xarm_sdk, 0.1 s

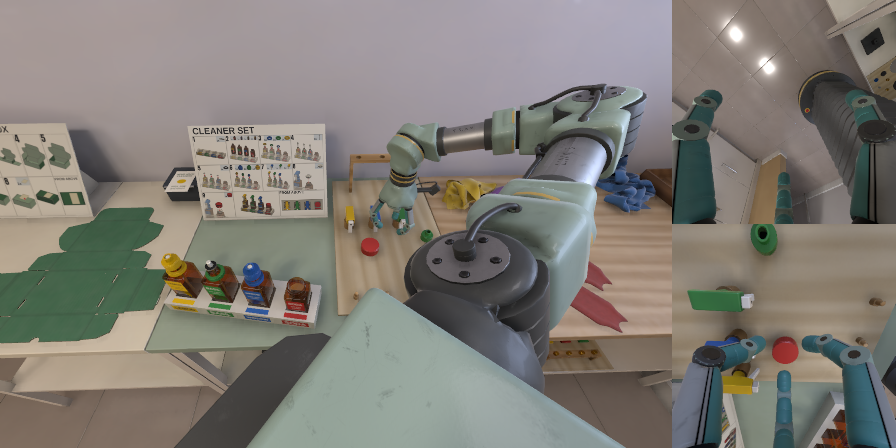R 255 -550 120, 0 1 -100, -21 98 1, 48, tips 0 -32 147, 28 16 146, -27 16 147. L 304 429 349, 0 0 -100, 50 -87 0, 142, tips 0 82 147, 71 -41 147, -71 -41 147. Base. Head -52 47. Camera 71 -63 657, 42 -53 -74, -79 -61 0
right.set_servo_cartesian([254.7, -550.2, 120.3, 179.6, 0.0, -167.7])
right.set_gripper_position(286)
right.move_thumb(0.0, -32.2, 147.0)
right.move_index(27.8, 15.6, 146.5)
right.move_middle(-27.4, 16.1, 146.7)
left.set_servo_cartesian([303.7, 428.8, 348.9, -179.9, 0.2, 30.0])
left.set_gripper_position(850)
left.move_thumb(0.0, 82.0, 146.6)
left.move_index(71.1, -41.0, 146.5)
left.move_middle(-71.1, -41.0, 146.5)
base.move(0.0, 0.0, 0.0)
head.move(-52.1, 47.3)

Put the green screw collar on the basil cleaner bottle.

right.set_servo_cartesian([208.6, -613.9, 99.1, 180.0, 0.2, -160.7])
right.set_gripper_position(284)
right.move_index(27.7, 15.5, 147.3)
right.move_middle(-26.8, 16.7, 146.6)
left.set_servo_cartesian([303.9, 428.6, 349.1, -180.0, 0.3, 30.0])
head.move(-51.9, 47.3)
